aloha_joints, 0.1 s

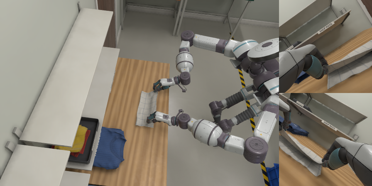R joints 106 51 -86 122 0 -80 90, 804 -162 842, 58 -8 -81, 80 -12 59, 0, tips 18 50 154, 29 62 155, 6 60 154. L joints 129 45 -113 101 -1 -31 101, 918 97 839, 53 -23 -81, -75 32 -58, 0, tips 20 -53 151, 30 -68 155, 6 -68 153. Torso joints 293. Base. Camera 1257 766 2194, -19 -55 -81, -97 23 7
[2.256, 0.783, -1.971, 1.761, -0.019, -0.540, 1.760, 0.00, 0.020, -0.053, 0.151, 0.030, -0.068, 0.155, 0.006, -0.068, 0.153, 1.848, 0.882, -1.509, 2.135, 0.002, -1.390, 1.573, 0.00, 0.018, 0.050, 0.154, 0.029, 0.062, 0.155, 0.006, 0.060, 0.154, 0.293, 0.000, 0.000, 0.000]

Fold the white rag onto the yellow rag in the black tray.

[2.233, 0.798, -1.955, 1.777, -0.051, -0.550, 1.767, 0.00, 0.024, -0.070, 0.144, 0.029, -0.052, 0.148, 0.007, -0.064, 0.151, 1.832, 0.882, -1.513, 2.145, -0.027, -1.400, 1.584, 0.00, 0.024, 0.078, 0.143, 0.028, 0.045, 0.148, 0.006, 0.053, 0.150, 0.293, 0.000, 0.000, 0.000]
